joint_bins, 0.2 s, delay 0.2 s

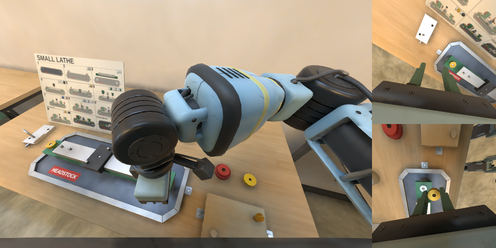R joints 122 3 -83 116 98 -94 -156, 302 53 120, 0 0 -100, -100 1 0, 28. L joints 143 75 -100 78 94 -105 -170, 469 580 189, 1 -1 -100, 12 -99 1, 42. Torso joints 397. Base. Head 0 46. Camera 198 0 442, 69 0 -72, 0 -100 0

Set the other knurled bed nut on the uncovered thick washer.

128 129 128 128 128 128 127 0 128 127 128 128 128 128 128 98 128 134 127 130 128 128
